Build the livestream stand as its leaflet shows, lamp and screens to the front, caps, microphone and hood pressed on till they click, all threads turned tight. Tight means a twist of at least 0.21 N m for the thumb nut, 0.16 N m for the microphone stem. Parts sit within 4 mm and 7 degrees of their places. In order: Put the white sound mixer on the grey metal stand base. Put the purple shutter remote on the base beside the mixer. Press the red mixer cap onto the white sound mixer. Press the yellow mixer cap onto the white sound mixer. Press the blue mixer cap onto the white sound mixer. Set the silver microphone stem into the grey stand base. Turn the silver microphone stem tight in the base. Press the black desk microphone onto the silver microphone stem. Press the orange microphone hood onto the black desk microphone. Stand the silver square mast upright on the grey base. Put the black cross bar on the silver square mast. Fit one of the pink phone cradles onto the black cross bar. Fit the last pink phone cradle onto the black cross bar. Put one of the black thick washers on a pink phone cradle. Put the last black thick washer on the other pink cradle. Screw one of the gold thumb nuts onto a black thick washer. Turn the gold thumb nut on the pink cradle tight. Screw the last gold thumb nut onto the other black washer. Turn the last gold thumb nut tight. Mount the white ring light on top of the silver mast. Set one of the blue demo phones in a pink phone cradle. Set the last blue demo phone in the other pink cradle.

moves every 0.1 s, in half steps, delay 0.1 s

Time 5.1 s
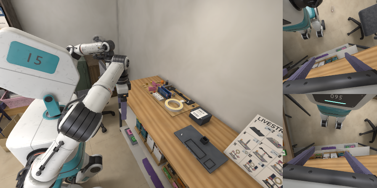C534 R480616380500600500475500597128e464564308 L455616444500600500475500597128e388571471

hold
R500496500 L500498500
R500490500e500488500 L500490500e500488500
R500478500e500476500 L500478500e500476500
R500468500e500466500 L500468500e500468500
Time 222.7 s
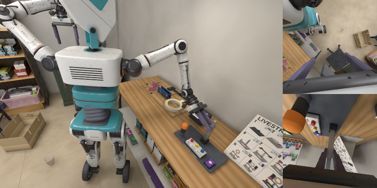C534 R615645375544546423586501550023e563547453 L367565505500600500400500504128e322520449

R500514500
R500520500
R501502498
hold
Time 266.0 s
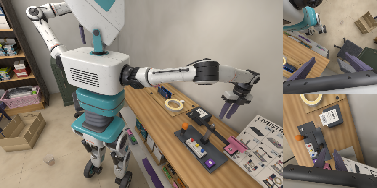C534 R631627383499600502600501500032e562546357 L407565511500600500407500538128e346519474

B500500506
B500500516
B500500527
R500500502 L498500500 B500500537
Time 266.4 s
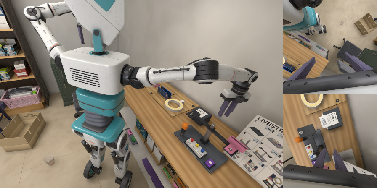C534 R632627390499600503600501504032e563546359 L404565510500600500406500535128e344519472

L498500499 B500500546
R499500502 B500500554
B500500561
R499500502 B500500567
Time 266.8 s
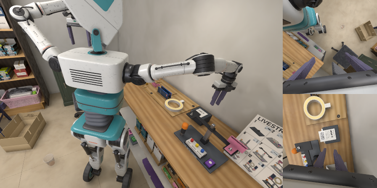C534 R632627419499600502598501519032e569546377 L388565503500600500402500520128e336520458

L498500499 B500500571
B500500575
B500500577
R499498502 B500500577
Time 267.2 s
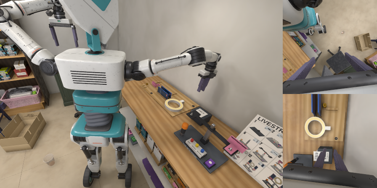C534 R624627462498600502591501541032e572546406 L368565489500600500400500498128e327520433

B500500576
R500500500 B500500573
B500500569
B500500564
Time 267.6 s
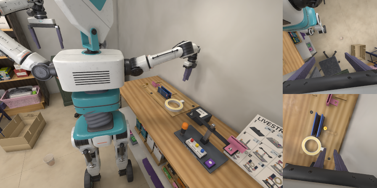C534 R606627504498600501580501561032e568546437 L350565470500600500403500474128e324520406

B500500558
R502500499 B500500550
B500500541
R502500499 L501500502 B500500532
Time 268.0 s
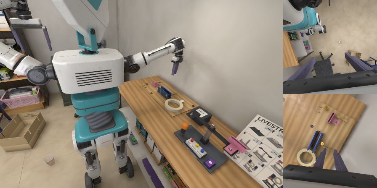C534 R587627530498600501568501573032e560546460 L341565453500600500409500458128e326520385

R502500499 B500500522
R502500499 B500500511
R504500498 L501500502
hold
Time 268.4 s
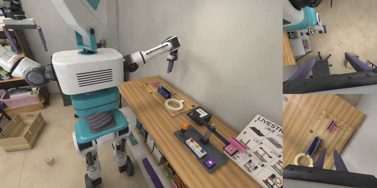C534 R580627538498600501564501577032e556546468 L338565448500600500412500453128e328520377

hold
hold
hold
R487512509500506500500
R473526518500512500500
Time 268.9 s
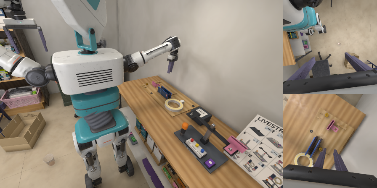C534 R580627538498600501564501577032e556546468 L338565448500600500412500453128e328519377

R456540529499520498500
R443550538499526498500
R434560543499530498500
R433562545500530500500
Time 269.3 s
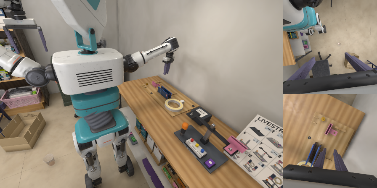C534 R571635544499600501574501567032e556549473 L338565448500600500412500453128e328519377

R433562545500530500500
R435562544499530498500
R443564538499526498500
R457566531502522499500
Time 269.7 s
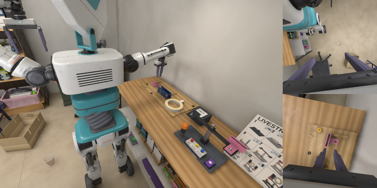C534 R556649554500600500588500548032e554561482 L338565448500600500412500453128e328519377

R478554518
R492538506
R498518501
R500506500500500500500
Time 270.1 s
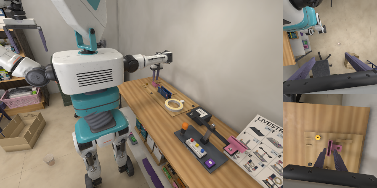C534 R550661558500600500592500539032e554575486 L338565448500600500412500453128e328519377

hold
hold
hold
hold
hold
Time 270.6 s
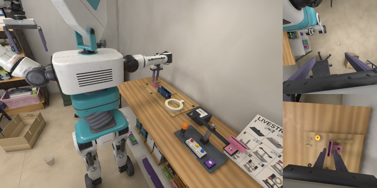C534 R550662558500600500592500539032e554575486 L338565448500600500412500453128e328519377

R500510500
R499522498501502502500
R497532499
R499538498
